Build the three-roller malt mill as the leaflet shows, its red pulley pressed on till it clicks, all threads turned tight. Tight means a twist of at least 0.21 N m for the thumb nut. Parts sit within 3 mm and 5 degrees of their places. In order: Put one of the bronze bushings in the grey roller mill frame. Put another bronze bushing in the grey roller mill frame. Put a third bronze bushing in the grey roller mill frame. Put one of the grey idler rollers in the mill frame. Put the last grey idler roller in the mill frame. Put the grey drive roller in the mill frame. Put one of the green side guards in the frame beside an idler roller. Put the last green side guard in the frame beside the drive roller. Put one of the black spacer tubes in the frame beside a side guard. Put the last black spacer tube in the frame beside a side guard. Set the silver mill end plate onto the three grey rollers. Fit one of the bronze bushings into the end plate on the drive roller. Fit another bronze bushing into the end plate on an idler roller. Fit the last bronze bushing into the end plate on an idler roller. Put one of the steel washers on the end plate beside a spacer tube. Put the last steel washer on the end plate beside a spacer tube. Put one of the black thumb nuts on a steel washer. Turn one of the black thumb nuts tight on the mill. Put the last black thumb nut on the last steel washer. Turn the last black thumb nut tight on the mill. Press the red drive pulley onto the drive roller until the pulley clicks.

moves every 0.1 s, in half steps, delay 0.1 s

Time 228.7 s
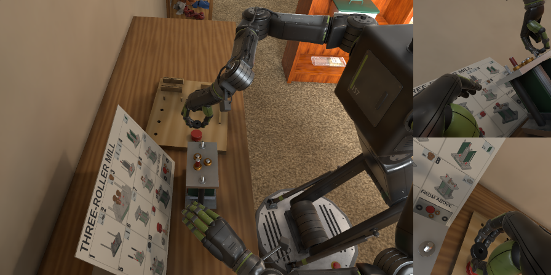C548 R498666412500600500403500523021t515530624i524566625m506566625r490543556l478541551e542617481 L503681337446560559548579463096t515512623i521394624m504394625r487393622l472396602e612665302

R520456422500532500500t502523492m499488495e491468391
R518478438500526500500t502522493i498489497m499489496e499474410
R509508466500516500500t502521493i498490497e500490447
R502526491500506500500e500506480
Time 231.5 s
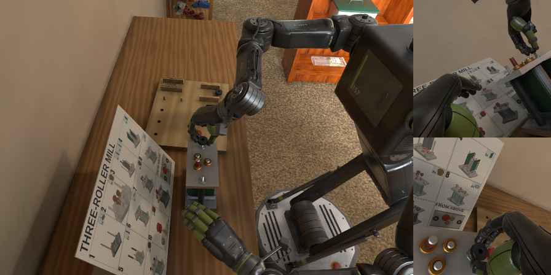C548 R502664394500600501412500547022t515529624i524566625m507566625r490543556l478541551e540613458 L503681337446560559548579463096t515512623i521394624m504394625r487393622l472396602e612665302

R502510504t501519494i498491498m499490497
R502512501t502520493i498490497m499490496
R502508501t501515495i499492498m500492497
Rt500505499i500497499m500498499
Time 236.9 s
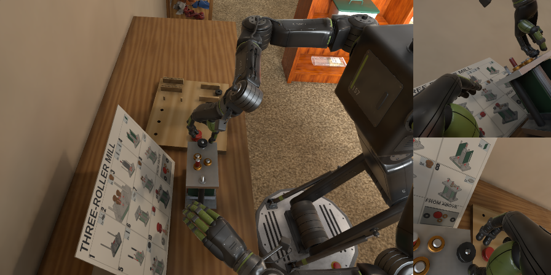C548 R500667401500600501412500548039t515520624i524573626m506573625r490541566l479539559e540615464 L503681337446560559548579463096t515512623i521394624m504394625r487393622l472396602e612665302

R479498461
R477498462t508503501
R506498459t509508500
R545498464t505507500e503496470
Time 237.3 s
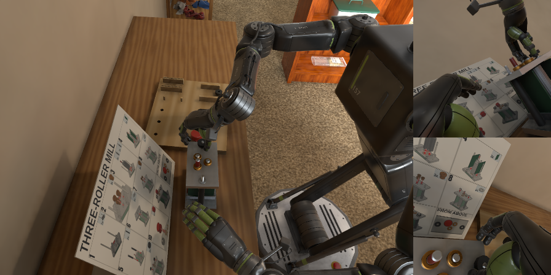C548 R496667392500600501412500548043t515517625i523574625m506574625r490541566l479539559e540615455 L503681337446560559548580464096t515512623i521394624m504394625r487393622l472396602e612665302

R551498496t500502500
R536496535t498500500
R532498553t498499500
R529498550m499492499
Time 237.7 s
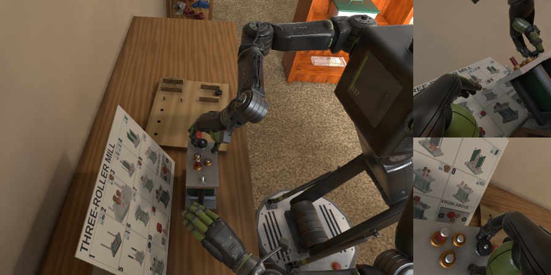C548 R504667393499600500412499547043t516520624i524577626m507579626r490541566l479539559e540615456 L502681337446560559548579463096t515512623i521394624m504394625r487393622l472396602e612665302

R491500544
R453498532i499494499m500499500
R453498502i500499500m500501500
R475500470
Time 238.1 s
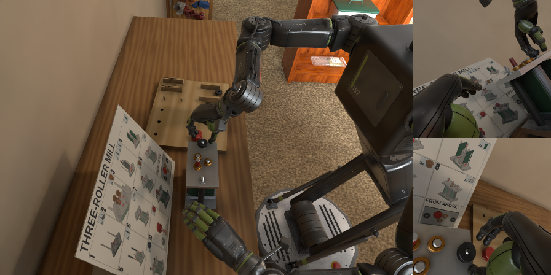C548 R500667401500600501412500548039t515519624i523574625m506573625r490541566l479539559e540616464 L503681337446560559548579463096t515512623i521394624m504394625r487393622l472396602e612665302

R481498460
R478498460t508503500e504496455
R506498459t509508500e505496461
R545500464e503496470
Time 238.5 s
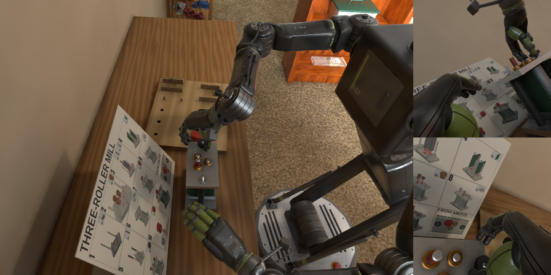C548 R496667392500600501412500548042t515517624i524574625m506574625r490541566l479539559e540615455 L503681337446560559548580464096t515512623i521394624m504394625r487393622l472396602e612665302

R552500498t500502500e499500504
R536494535t498500500e496504538
R532496553t498499500e496506548
R528498552m499492499e497500546
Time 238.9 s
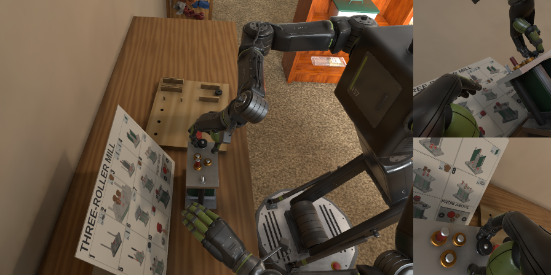C548 R504667393499600500412499547043t516520624i525577626m507580626r490541566l479539559e540615456 L502681337446560559548579463096t515512623i521394624m504394625r487393622l472396602e612666302

R491500544
R451498530i499494499m500499500
R454498500i500499500m500501500
R475500470
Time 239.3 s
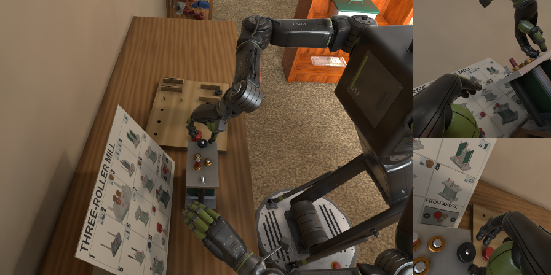C548 R500667401500600500412500548039t515519624i524574625m506573625r490541566l479539559e540615463 L503681337446560559548579463096t515512623i521394624m504394625r487393622l472396602e612666302

R479498461
R477498462t507503500
R508500461t508508500
R545500464t505507500
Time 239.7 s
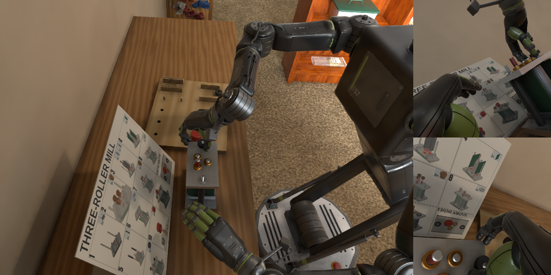C548 R496668392500600501412500548043t514517624i524574626m506575625r490541566l479539559e540615455 L503681337446560559548579464096t515512623i521394624m504394625r487393622l472396602e612666302

R551496496t501502500
R536496535t499500500e496496535
R532498553t498499500
R530498546m498492498
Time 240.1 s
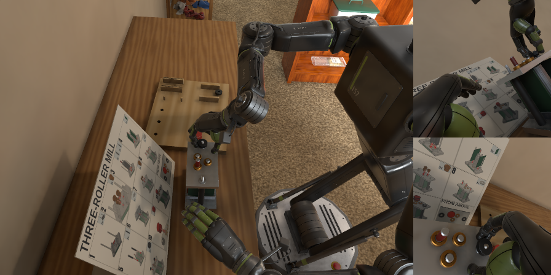C548 R504668393499600500412499547043t516520624i525577626m507579626r490541566l479539559e540616456 L502681337446560559548579463096t515512623i521394624m504394625r487393622l472396602e612665302

R499500517i498494499
R466498489i498493499m500499500
R468498485i499495499
R488498496i500499500
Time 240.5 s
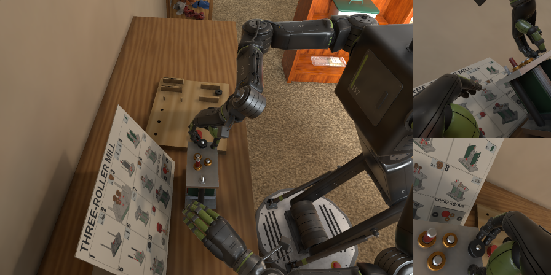C548 R502668395500600500412500548039t515520624i523574625m506574625r490541566l479539559e540616459 L503681337446560559548579463096t515512623i521394624m504394625r487393622l472396602e612665302

Ri501501500
hold
hold
hold
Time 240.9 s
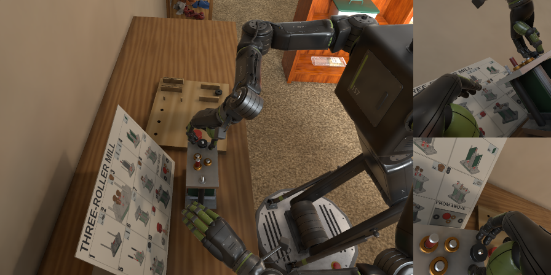C548 R501668395500600500412500548039t515520624i524574625m506574625r490541566l479539559e540616458 L503681338446560559548579463096t515512623i521394624m504394625r487393622l472396602e612665302

R492498519
R486498535
R488498519
R489498491
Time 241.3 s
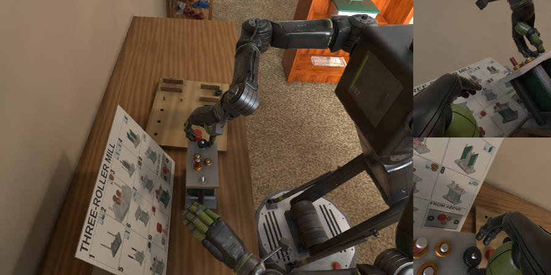C548 R499668398500600500412500547044t515515625i524574625m506574625r490541566l479539559e540616461 L503681337446560559548579463096t515512623i521394624m504394625r487393622l472396602e612665302

R480498474t500506499
R476498469t503507500
R507498462t505510500e503494460
R544498463t504510499
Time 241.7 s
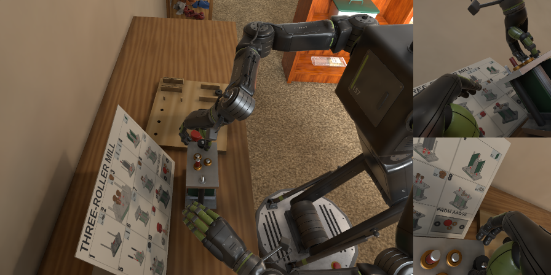C548 R496668392500600501412500548042t514516624i524574625m506574625r490541566l479539559e540616455 L503681337446560559548579464096t515512623i521394624m504394625r487393622l472396602e612665302

R551496496t501502500
R537496534t500498500
R532500553
R529500550m499493498
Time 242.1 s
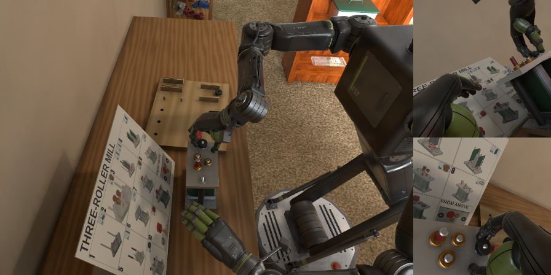C548 R504668393499600500412499547042t516521624i525577625m507579626r490541566l479539559e540615456 L502681337446560559548579463096t515512623i521394624m504394625r487393622l472396602e612665302

R491500544i498495500
R451498530i498495500m500499500
R452498500i499499500m500501501
R475498470
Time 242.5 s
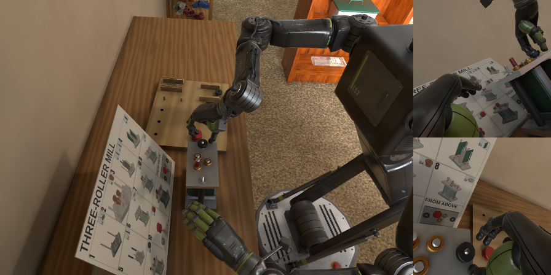C548 R500668401500600500412500548039t515520624i523574625m506573625r490541566l479539559e540616464 L503681337446560559548579463096t515512623i521394624m504394625r487393622l472396602e612665302

R481498460e501494450
R478498460
R506496459t509508500
R544498463t506509500
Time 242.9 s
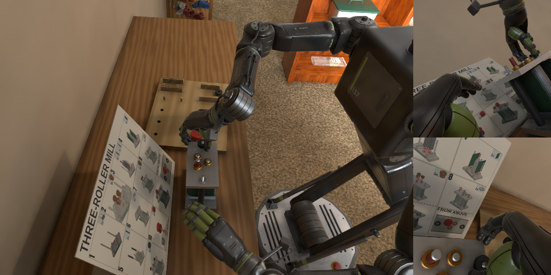C548 R496668392500600501412500548043t514516624i523574625m506574626r490541566l479539559e540615455 L503681337446560559548580464096t515512623i521394624m504394625r487393622l472396602e612666302

R550500498t501502500
R536496535t499500500
R532498553t498498500m499496499
R529498550m499493498
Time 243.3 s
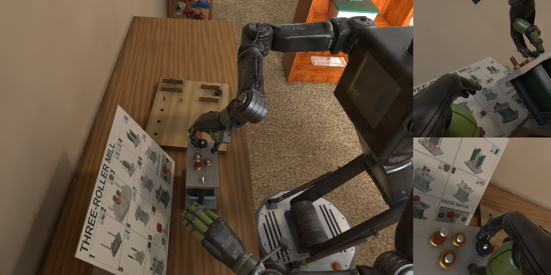C548 R504668393499600500412499547043t516520624i524577626m507579626r490541566l479539559e540616456 L502681337446560559549579463096t515512623i521394624m504394625r487393622l472396602e612666302

R491498544e500496536
R450498532i500495500m500499500e499490514
R453500502i500499500m500501500
R478502470
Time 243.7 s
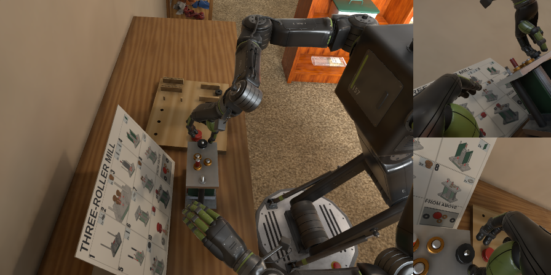C548 R500668401500600501412500548040t515519624i524574625m506574625r490541566l479539559e540615464 L503682337446560559548579463096t515512623i521394624m504394625r487393622l472396602e612665302

R481494460t502501500
R477496462t507504500i500501500
R508496461499500502500t508508500
R545498464t506509500
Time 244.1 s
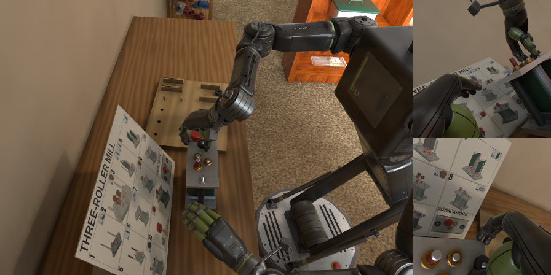C548 R496668392500600501412500548043t514516624i523574625m506575625r490541566l479539559e540615455 L503681337446560559548580464096t515512623i521394624m504394625r487393622l472396602e612666302

R550498498t501502500
R536496535t499499500
R532498553t498498500m499495500e496496548
R530498546i500499500m498492499
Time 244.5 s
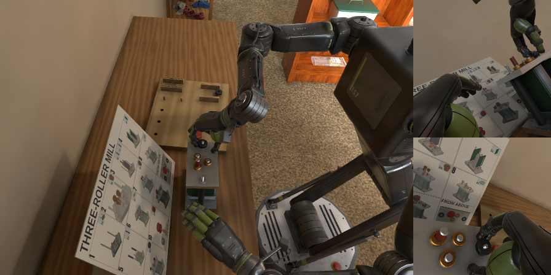C548 R504668393499600500412499547043t516520624i524578626m507579626r490541566l479539559e540616456 L502681337446560559549579463096t515512623i521394624m504394625r487393622l472396602e612666302

R499498517m499496500
R466500489i499493499m500499500
R467498484m501501500
Ri500499500
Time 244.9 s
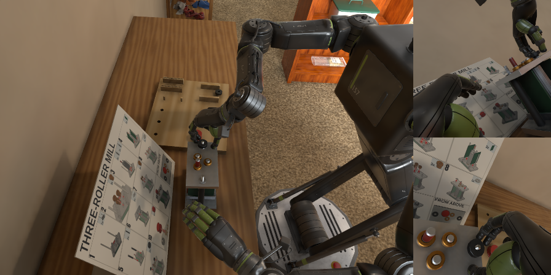C548 R502668395500600500412500547039t516519624i524573625m506573625r490541566l479539559e540616459 L503681337446560559548579463096t515512623i521394624m504394625r487393622l472396602e612665302

Ri500501500m500501500
hold
Ri500501500
hold
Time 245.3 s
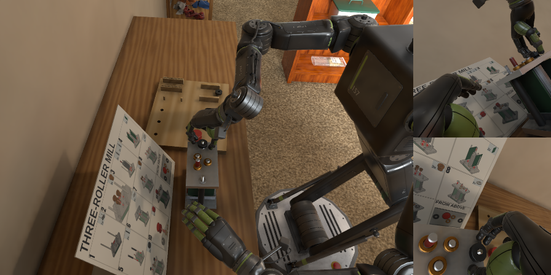C548 R501668395500600500412500547039t515519624i523574625m506574625r490541566l479539559e540616458 L503681338446560559548579463096t515512623i521394624m504394625r487393622l472396602e612665302

R500498500500492500500t500505500i500496500m500495500
R502498501500480500500
R502498504500474500500t500501500i500499500m500499500
R502498504500470500500t500508499i500497500m500496499r500500499l500500499
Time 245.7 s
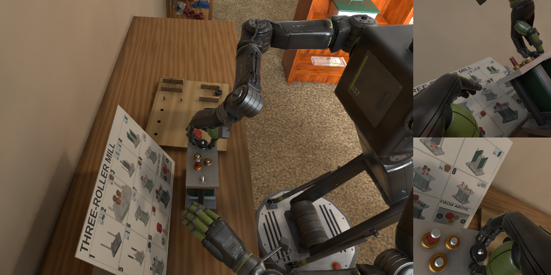C548 R501668395500600501408500538032t516523624i523570625m506570625r490541566l479539559e540615460 L503681337446560559549579464096t515512623i521394624m504394625r487393622l472396602e612665302

R503498502500470500500t499500500i500501500m500499500r500499500l500499500
R500498503499470502500t500509499i500496500m500495499r500500499l500500499
R500496503499470502500t499499500i500500501m500501500r500500501l500500501e501490528
R502498504500470500500
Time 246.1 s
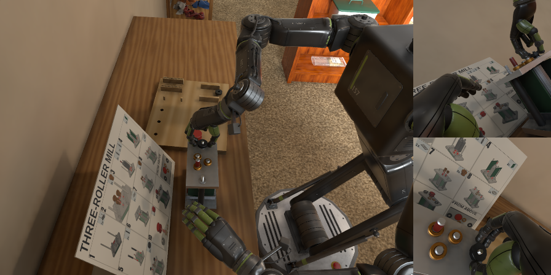C548 R501668395500600500401500516027t516526624i524569625m506567625r490540566l479539559e540615466 L503681337446560559548579463096t515512623i521394624m504394625r487393622l472396602e612665302

R501498506500470500500t499498500i500501500m500502501
R500498503500470500500
R502498501500470500500r500500499
R504498501498470499500
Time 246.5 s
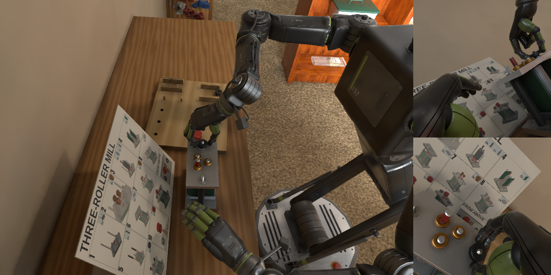C548 R501668395500600501400500493030t515524624i524569625m506569625r490540567l478539560e540614472 L503681337446560559548579463096t515512623i521394624m504394625r487393622l472396602e612666302

R503496502498476499500
hold
hold
hold
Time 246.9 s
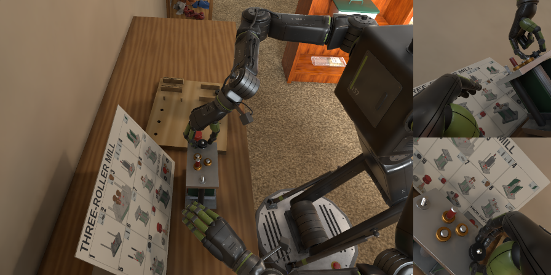C548 R501668395500600500402500479030t515524624i524569625m506569626r490540566l478539560e541614476 L503681337446560559548579463096t515512623i521394624m504394625r487393622l472396602e612666302

Rt500510500i500490500m500494500
hold
Rt500502500i500498500m500494500
Rt501503499i499496499m500499499
Rt502517495i498489497m500493497r500500499l501500498
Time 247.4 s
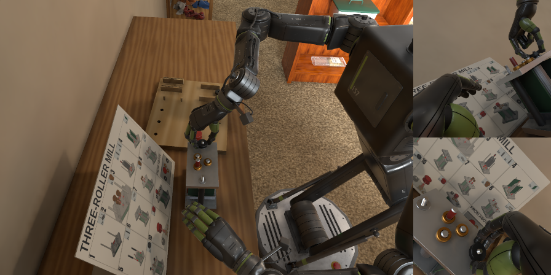C548 R501668395500600500402500480024t515526625i524566626m506565626r490540566l478539560e541614476 L503681337446560559548579463096t515512623i521394624m504394625r487393622l472396602e612666302

Rt503531489i498482495m499487494r500500497
Rt505540483i497478492m499482492l501500497
Rr500500497
Rt505538482i496478491r500500497l501500497
Rt503532487i496482493m500487494
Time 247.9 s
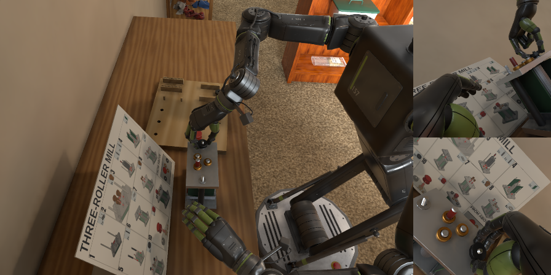C548 R501668395500600500402500480020t515529625i525565626m506563625r490540563l479539557e541614476 L503681337446560559548579463096t515512623i521394624m504394625r487393622l472396602e612666302

Rt503527490i496484495m500489495r500500497l500500498
Rr500501497l500500498
R500498503500508500500t503526491i497484495l500500498
R500500503500522500500
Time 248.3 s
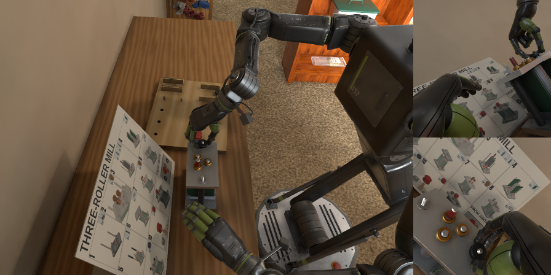C548 R501668395500600500402500480021t515529625i524565626m506564625r490540559l479539554e541614476 L503681337446560559548579463096t515512623i521394624m504394625r487393622l472396602e612666302

R502500504500532500500m500489496r500501498l500501498
R502500504500536500500t504529489i497483494m499488495
R502500504502536501500t505531487i497482493m499486494e497498468
R502498507502536501500t506534486i496481493m499485493r500501499l500501499
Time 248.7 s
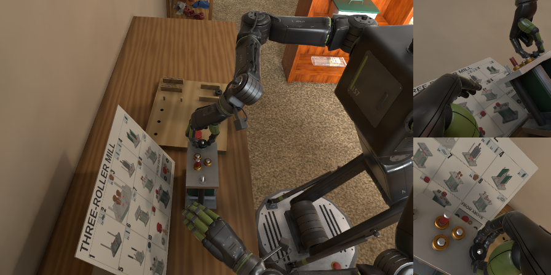C548 R501668395500600500400500504020t513529625i525564626m506564625r490541557l478540552e540615471 L503681337446560559548579463096t515512623i521394624m504394625r487393622l472396602e612666302

R502500507500536500500t507535485i496480493m500484493
R502500507500536500500t507536484i496480492m499484492r499501499l500501499
R504498508500536500500
R504500508500536500500
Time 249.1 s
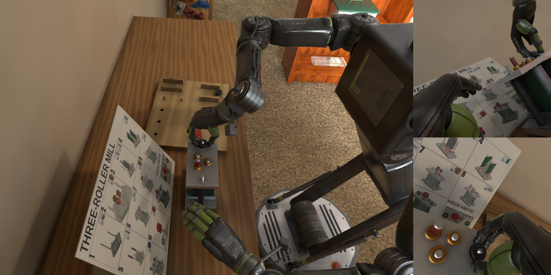C548 R502668395500600500405500530020t513529624i526564626m506564625r490542556l478541551e540615464 L503681337446560559548580464096t515512623i521394624m504394625r487393622l472396602e612665303

R502500507500536500500e500498464
R502498507500538500500t508534485i494479492m501486494r500501500
R504498508501530498500
hold
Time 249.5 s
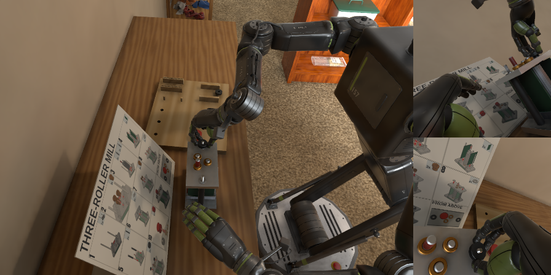C548 R502668395499600500416500555019t513530624i527565626m506563624r490543556l478542551e540616458 L503681337446560559548579463096t515512623i521394624m504394625r487393622l472396602e612666302

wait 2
Rt508534486m499487495
Rt504518495i497489497m499494498
Rt499500500i500499500m500501500
Rt500498500i500502500m500502500
Rt500496500i500504500m501504500
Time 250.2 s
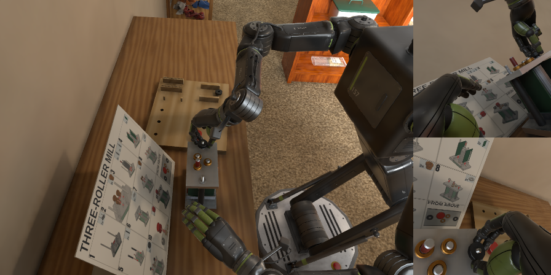C548 R502668396500600500418500557020t513528625i526565626m507562625r490543556l478542551e540616456 L503681337446560559548579463096t515512623i521394624m504394625r487393622l472396602e612666302

Rt500495499i499505499m500506500r500499502l500499501
Rt501496499i498503499r500500504l501498505
Rt501499500r500499505l500499504
Ri499499500r501497505l501498504
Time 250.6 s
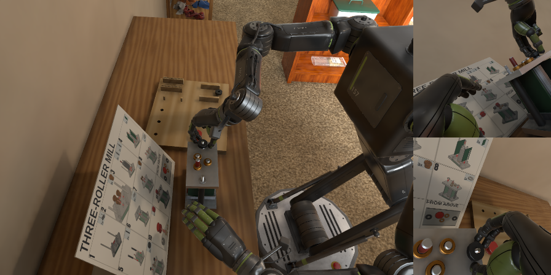C548 R502668396500600501418500557031t513523624i525570625m507568625r490543558l478540552e540616456 L503681338446560559548579463096t515512623i521394624m504394625r487393622l472396602e612666302

R500496500r500497504l501499504
R498496496t501501500r500498503l501499504
R498498496499476502500r500500502l500501503
R498498499499432502500r500500502l500500501
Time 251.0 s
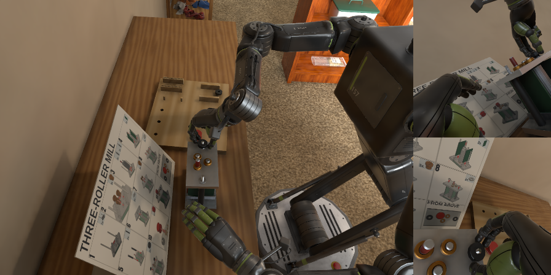C548 R501668395500600501418500557030t514524624i524569625m507569625r490540564l479539558e540616455 L503681337446560559548579463096t515512623i521394624m504394625r487393622l472396602e612666302

R499498504500404500500l500500501e500490588
R501498506500394500500
R502496504500416500500
R503498502499460502500
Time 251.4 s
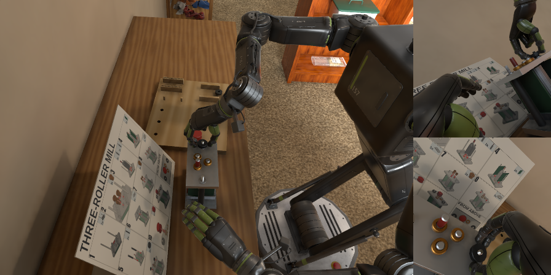C548 R501668395500600501400500497030t515524624i524569625m507569625r490540565l478539559e540614472 L503681337446560559548580463096t515512623i521394624m504394625r487393622l472396602e612665302

hold
hold
R502498501500500500500t500510500i500490500m500490500
R502498504t501509498i499496499m499497499r500501500l500500499
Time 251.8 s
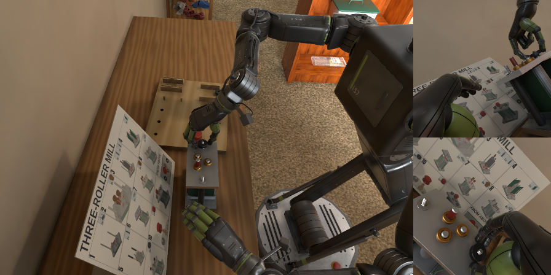C548 R501668395499600500402500480030t515524624i524569625m507569625r490540565l478539560e541615476 L503681337446560559548579464096t515512623i521394624m504394625r487393622l472396602e612665302

Rt502521494i498491497m499492497r500501498l501501498
Rt503533486i497486494m499488493r500500497l501500497
Rt503534485i498483494m499486493r500500497l501501497
Rt504534485i498482494m499484494r500500497
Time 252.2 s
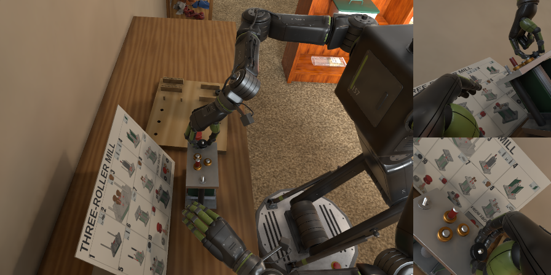C548 R502668395500600501402500479021t515529624i524566625m506565624r490540564l479539558e541615476 L503681337446560559548579463096t515512623i521394624m504394625r487393622l472396602e612665302

R499496504500508500500r500500497l501500498
R499496504500522500500t503533485r500500497l500500498
R499496504500534500500l500500498e497494475
R498496506500538500500t504534485r500501497l500500498
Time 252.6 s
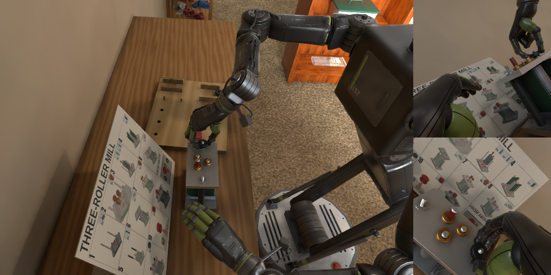C548 R502668395500600501401500486020t515530624i525565625m505565624r490540560l479540555e541615474 L503681337446560559548579463096t515512623i521394624m504394625r487393622l472396602e612665302

R499498507500538500500
R501498508500538500500t507534485m500484493l500501498
R501498508502538501500
R501498508502538501500t508534485r499501499
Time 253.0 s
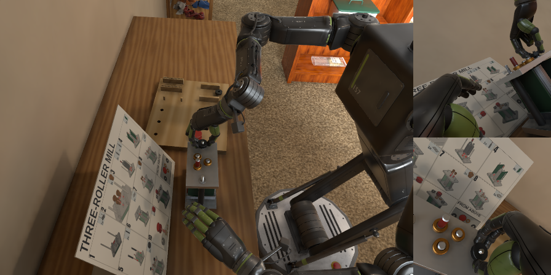C548 R502668394500600500401500513020t512530624i525564625m505565625r490541558l479540553e540615468 L503681337446560559548580464096t515512623i521394624m504394625r487393622l472396602e612665303

R503498510500538500500e499496466
R501498511500538500500t509534485r500501499l500501499e500500467
R504496511500538500500e501508466
R504498511500538500500e501502466
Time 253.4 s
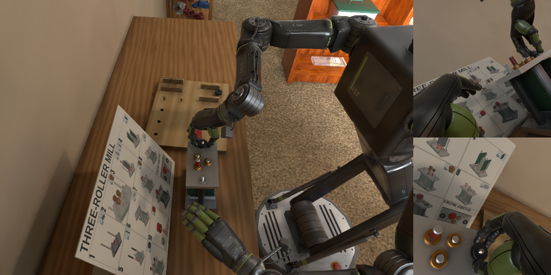C548 R502668395500600500408500539020t512530624i525564625m505565625r490542557l478541551e540615461 L503682337446560559549579463096t515512623i521394624m504394625r487393622l472396602e612666302

R504498511501530498500i495482494r500501499e502502471
R504496511503516500500
R504498511
hold
